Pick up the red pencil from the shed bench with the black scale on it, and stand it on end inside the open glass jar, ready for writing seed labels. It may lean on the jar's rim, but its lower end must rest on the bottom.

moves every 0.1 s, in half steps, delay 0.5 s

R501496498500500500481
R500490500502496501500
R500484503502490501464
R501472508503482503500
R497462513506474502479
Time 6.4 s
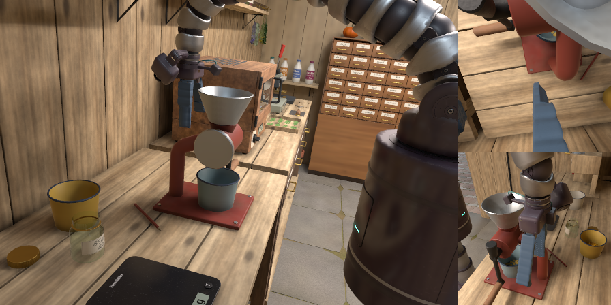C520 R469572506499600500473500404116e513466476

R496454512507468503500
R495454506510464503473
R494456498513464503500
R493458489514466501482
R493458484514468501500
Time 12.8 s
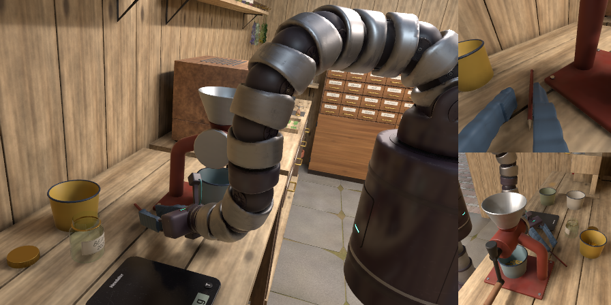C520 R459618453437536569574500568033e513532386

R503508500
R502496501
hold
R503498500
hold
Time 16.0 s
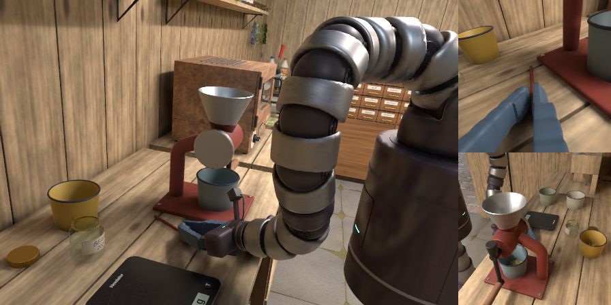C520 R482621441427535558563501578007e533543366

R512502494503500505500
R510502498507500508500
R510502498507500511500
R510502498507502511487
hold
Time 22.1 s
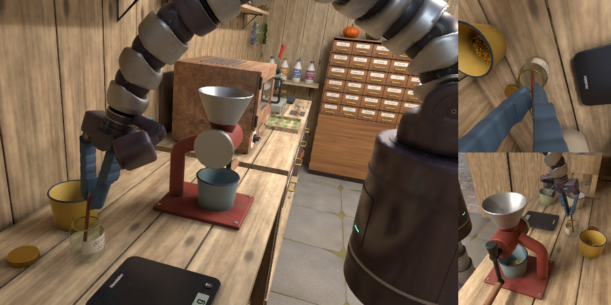C520 R433593411471595495587524458006e500477413

hold
hold
R503500500
R503506500
R502508501
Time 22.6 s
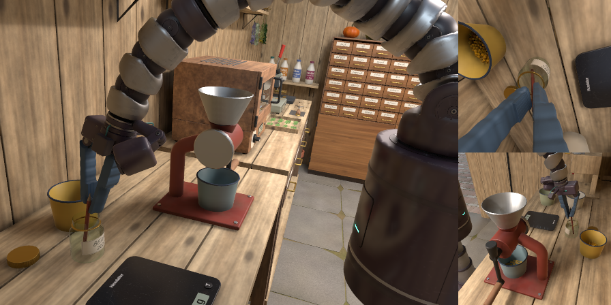C520 R433595411470595495587525458006e500479414

R502508501
R503496500
hold
R502496501
hold
hold
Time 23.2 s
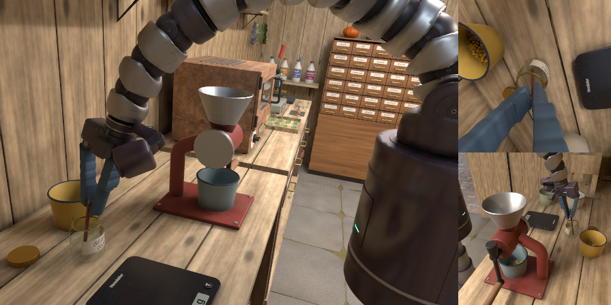C520 R433596411471595495587525458006e499480414

hold
R503496500500500500512
hold
hold
hold
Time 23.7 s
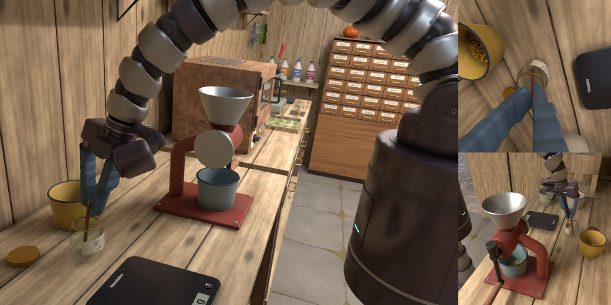C520 R433597411471595495587525458006e499480414

R502496501500500500510
R506494499
R510490498500500500507
R512474494
R515454491500500500506
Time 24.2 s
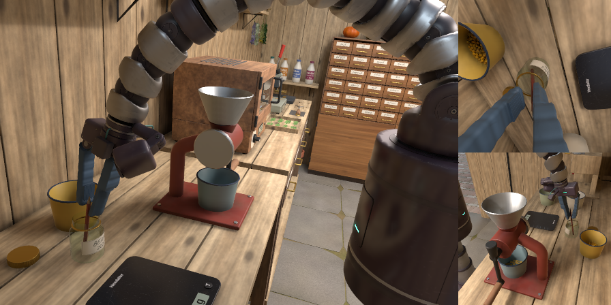C520 R433596411471595495587525458018e499480414

R517432488
R521418486500500500506
R524414486
R521414486
R516434490
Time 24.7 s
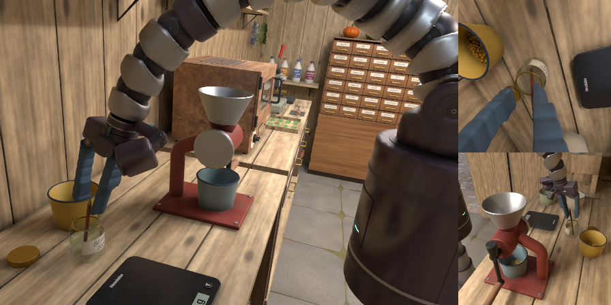C520 R434594411471595495587525458035e500478412

R511454496
R510478498
R506490499
hold
hold
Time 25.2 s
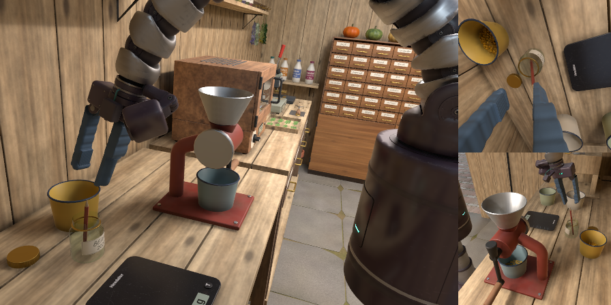C520 R439574407469595495587526458047e508462405

hold
hold
hold
hold
hold
